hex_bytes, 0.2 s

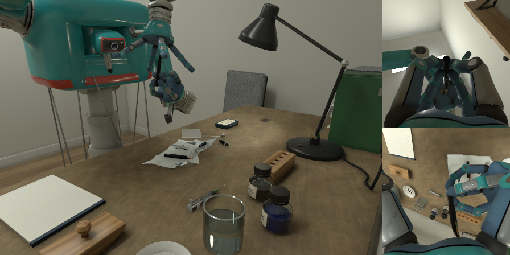R -98 55 673, -11 96 -27, 94 19 29, 126, tips 0 -105 99, 104 0 100, 0 104 100, -104 0 101. L -90 79 674, -32 -47 -82, 53 63 -57, 10, tips 0 12 121, 12 0 121, 0 -12 121, -12 0 121. Camera 315, 0 31 95, 100 1 0

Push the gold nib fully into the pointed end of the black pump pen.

81184480B8367ED7F800080080080080080080080080080080080080080080080080C7FD7CEFFF8007FF7F48008007F38008007F38008007F3
